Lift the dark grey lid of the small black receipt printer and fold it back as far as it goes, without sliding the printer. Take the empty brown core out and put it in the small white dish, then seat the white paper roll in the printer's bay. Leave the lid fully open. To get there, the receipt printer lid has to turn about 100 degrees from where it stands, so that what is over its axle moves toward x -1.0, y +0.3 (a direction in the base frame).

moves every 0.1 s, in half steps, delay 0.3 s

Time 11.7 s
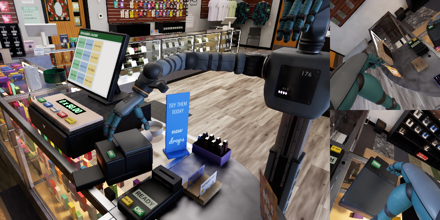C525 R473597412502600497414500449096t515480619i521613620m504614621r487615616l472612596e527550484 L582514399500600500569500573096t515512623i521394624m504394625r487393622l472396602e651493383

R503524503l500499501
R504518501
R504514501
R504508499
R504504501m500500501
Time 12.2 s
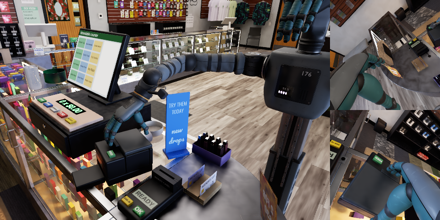C525 R472603413502600497414500449096t515481619i521613620m504614621r487615617l472611597e527552486 L582514399500600500569500573096t515512623i521394624m504394625r487393622l472396602e651493383

hold
Rt500502502i500498502m500498502r500497502l500497502
Rt500508504i500492504m500493504r500491504l500492505
Rt500512505i500488505m500488504r500487504l501490507
Ri500493503m500488504r500493502l500495503
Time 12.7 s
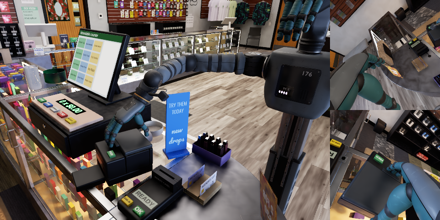C525 R472604413501600497414499449096t515480619i521613620m504614621r487614617l472611597e527553486 L582514399500600500569500573096t515512623i521394624m504394625r487393622l472396602e651493383

Rt500507502i500497501m500497500r500498501l500499501
Rt500528504i499489503m500494500r500501500
Rt500546502i499478504m500489501r500498501
Rt501550501i499474505m500487502r500492502
Rt501548500i499471505m500488502r500493502
